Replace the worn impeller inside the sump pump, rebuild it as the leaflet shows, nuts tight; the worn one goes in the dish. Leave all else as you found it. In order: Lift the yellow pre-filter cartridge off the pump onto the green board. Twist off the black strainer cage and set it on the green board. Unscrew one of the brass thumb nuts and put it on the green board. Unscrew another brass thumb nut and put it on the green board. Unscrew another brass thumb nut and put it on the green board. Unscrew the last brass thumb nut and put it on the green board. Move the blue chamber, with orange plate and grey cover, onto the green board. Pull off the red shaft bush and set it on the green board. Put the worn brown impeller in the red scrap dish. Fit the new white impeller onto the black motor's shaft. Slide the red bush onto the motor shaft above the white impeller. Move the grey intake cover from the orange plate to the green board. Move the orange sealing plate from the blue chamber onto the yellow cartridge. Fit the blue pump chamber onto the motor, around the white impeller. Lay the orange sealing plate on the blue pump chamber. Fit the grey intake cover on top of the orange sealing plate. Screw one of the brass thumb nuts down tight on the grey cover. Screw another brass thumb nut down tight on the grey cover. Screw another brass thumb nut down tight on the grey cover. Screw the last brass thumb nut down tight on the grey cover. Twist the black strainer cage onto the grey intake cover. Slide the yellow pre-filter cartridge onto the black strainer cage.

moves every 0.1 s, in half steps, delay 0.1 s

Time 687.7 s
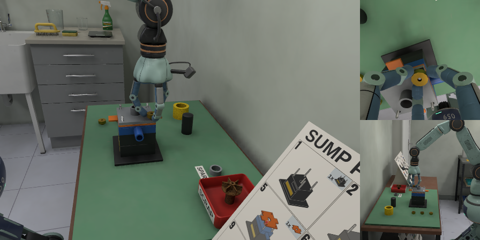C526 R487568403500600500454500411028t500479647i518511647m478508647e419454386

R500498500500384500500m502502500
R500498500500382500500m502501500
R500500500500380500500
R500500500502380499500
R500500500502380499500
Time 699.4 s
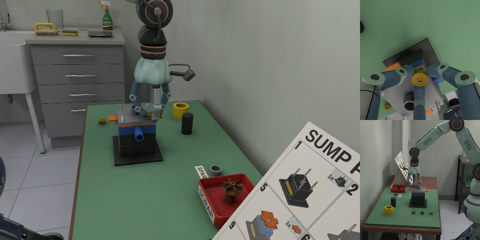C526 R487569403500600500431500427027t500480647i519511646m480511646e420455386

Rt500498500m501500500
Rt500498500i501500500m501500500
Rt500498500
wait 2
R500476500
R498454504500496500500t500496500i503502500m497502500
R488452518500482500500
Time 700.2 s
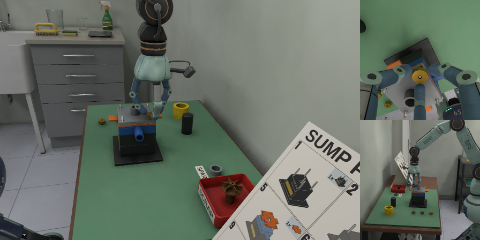C526 R487566403500600500432500427030t500477647i520511646m480511646e419454386

R476464537500462500500m497502500
R465482556500434500500
R456498569500410500500
R452508574500398500500
R451514572501398502500
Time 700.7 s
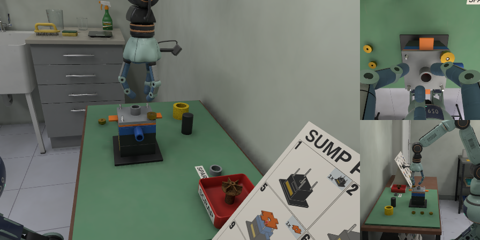C526 R477560418501600499493499400038t500473647i523513646m477513646e411450389

R455520570501396502500
R459530565501398502500
R461544561502396499500
R464554554502396499500
R466562551501396502500
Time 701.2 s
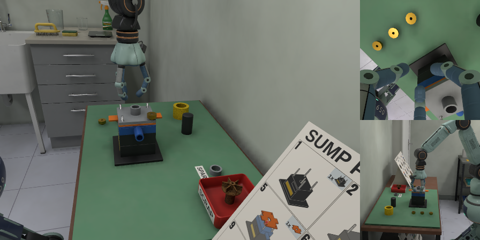C526 R467569434501600500573499431038t500473647i523513646m477513646e411452394

R468564550501398502500
R468566550502396499500
R469562548502402499500
R474554541500424500500
R480542532500448500500
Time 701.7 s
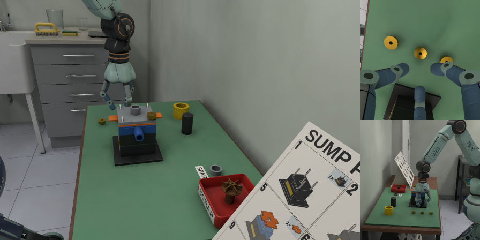C526 R457587448500600499597500523038t500473647i523513646m477513646e418459407

R489522517503474501500
hold
R499500498500500500500
hold
hold
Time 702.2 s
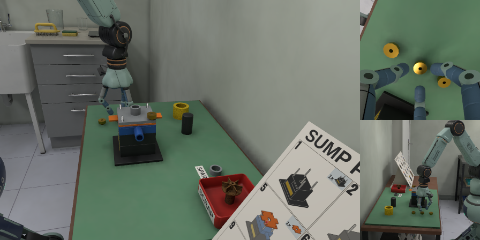C526 R456590450500600500594500535038t500473647i523513646m477513646e419461409

R502524499t500501500i499500500m501500500
R502544499t500504498i495497498m505497498
R503538501t500505500i496498500m504498500
R500520500
R499508498t500503501i498499501m502499501
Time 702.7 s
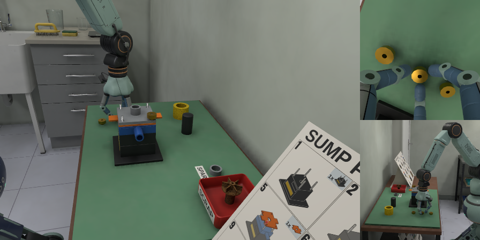C526 R456597450500600500594500534030t500477646i520511646m480512646e422464412

R500502500t500504500i497498500m503498500
Rt500505500i496498500m504498500
Rt500505500i496498500m504498500
Rt500501500i499499500m504498500
Rt500503498i497498498m503498498
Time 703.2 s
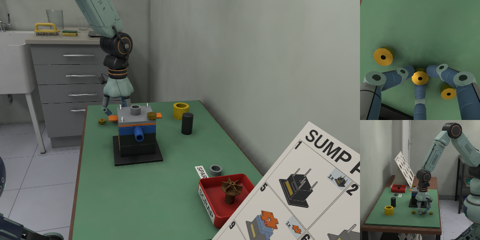C526 R456597450500600500594500534023t500482647i517510647m483510647e422465412

Rt500507496i491495495m508495495
R500494500t500511495i486492493m512492493
R499486498500496500500m513492493
R502468492500480500500
R504452483500460500500
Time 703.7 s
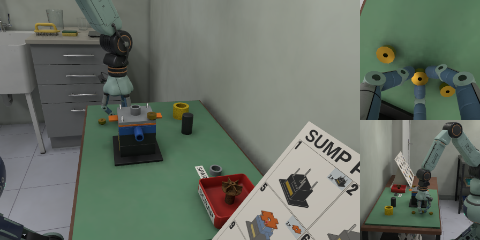C526 R456595450500600500593500537020t500483646i515509646m484509646e422464412

R506444472500430500500
R506446465500404500500
R508446461500392500500
R508446461500390500500
R510446460499388498500
